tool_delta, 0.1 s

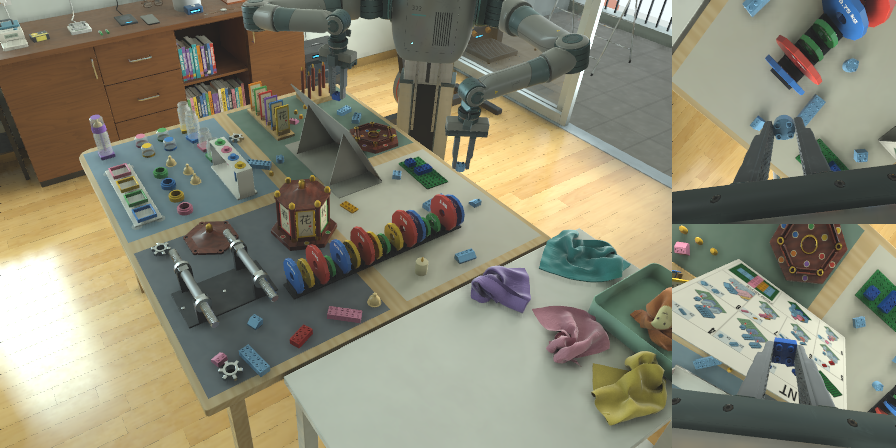R 5 950 1879, 0 100 1, 85 0 -53, 31. L 407 1045 1564, 0 100 0, -100 0 10, 30. Base. Camera 2024, 0 64 77, 100 0 0

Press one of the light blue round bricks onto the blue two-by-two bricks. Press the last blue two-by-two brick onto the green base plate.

R511578540499500493490 L500500500500500500470 B500500500
